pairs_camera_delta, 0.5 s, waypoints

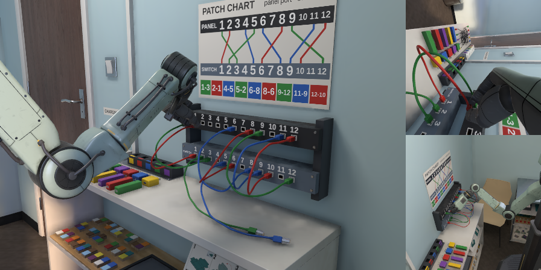R -36 -37 1057, 51 53 68, -71 -18 68, 1, tips 17 41 149, 22 69 152, 8 54 78, -13 51 68. Base. Camera 411, 0 -98 -20

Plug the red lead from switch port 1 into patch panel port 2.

position x=+4 y=-4 z=+4 rotation rx=+0.9 ry=+1.5 rz=+2.9 grip=-1 thumb thumb_x=+3 thumb_y=+11 thumb_z=-3 index index_x=+1 index_y=-11 index_z=-3 middle middle_x=+0 middle_y=+0 middle_z=+0 ring ring_x=+0 ring_y=+0 ring_z=+0
